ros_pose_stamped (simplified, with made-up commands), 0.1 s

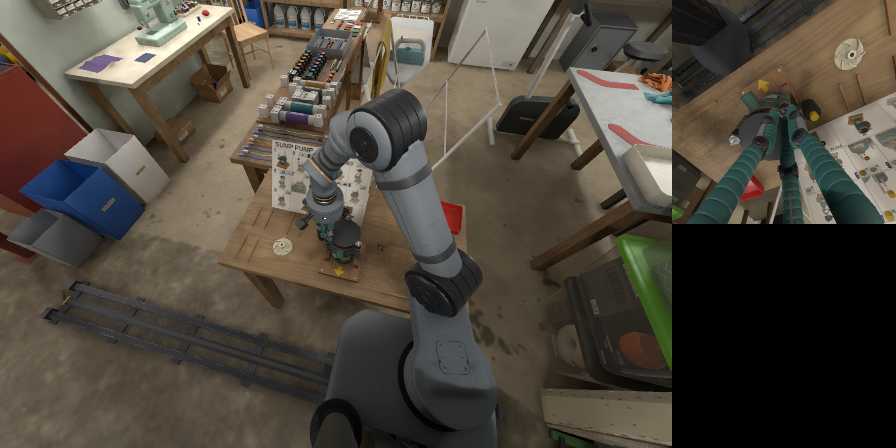R 398 317 213, 0 -1 -100, -22 98 -1, 15. Base. Head 15 57. Camera 7 186 915, 52 14 -84, 25 -97 0
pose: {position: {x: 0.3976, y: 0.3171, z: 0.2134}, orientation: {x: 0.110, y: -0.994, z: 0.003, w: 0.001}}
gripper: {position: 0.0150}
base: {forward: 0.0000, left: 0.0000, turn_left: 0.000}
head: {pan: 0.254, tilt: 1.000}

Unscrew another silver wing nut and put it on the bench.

pose: {position: {x: 0.4005, y: 0.3179, z: 0.2134}, orientation: {x: 0.351, y: -0.936, z: 0.003, w: 0.004}}
gripper: {position: 0.0005}
base: {forward: 0.0000, left: 0.0002, turn_left: 0.000}
